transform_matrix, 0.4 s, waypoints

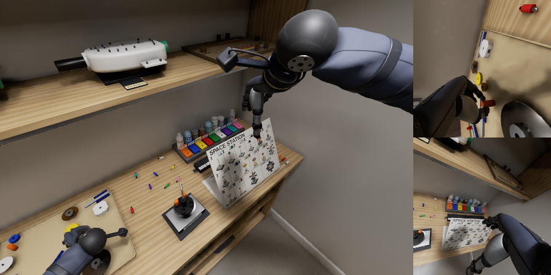R 493 -129 528, 0 0 -100, 100 0 0, 96, tips 15 -12 123, 21 106 124, 4 106 125, -13 107 122, -28 104 102. L 363 469 39, -31 47 -82, -84 -55 0, 5, tips 15 -32 124, 15 -61 126, 7 -43 74, -10 -41 66, -21 -39 59. Base. Head -2 41. Camera 135 -3 776, 76 -3 -65, -3 -100 0
right matrix: 0.000 1.000 0.000 0.493 1.000 0.000 0.000 -0.129 0.000 0.000 -1.000 0.528; gripper: 0.096; thumb: 0.015 -0.012 0.123; index: 0.021 0.106 0.124; middle: 0.004 0.106 0.125; ring: -0.013 0.107 0.122; little: -0.028 0.104 0.102
left matrix: 0.449 -0.838 -0.311 0.363 -0.690 -0.546 0.475 0.469 -0.568 0.002 -0.823 0.039; gripper: 0.005; thumb: 0.015 -0.032 0.124; index: 0.015 -0.061 0.126; middle: 0.007 -0.043 0.074; ring: -0.010 -0.041 0.066; little: -0.021 -0.039 0.059
base: 0.000 0.000 0.000
head: -0.034 0.710

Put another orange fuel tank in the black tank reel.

left matrix: 0.449 -0.838 -0.312 0.363 -0.690 -0.546 0.475 0.470 -0.568 0.002 -0.823 0.047; gripper: 0.000; thumb: 0.016 -0.041 0.121; index: 0.016 -0.052 0.123; middle: 0.007 -0.043 0.071; ring: -0.010 -0.041 0.063; little: -0.021 -0.039 0.056
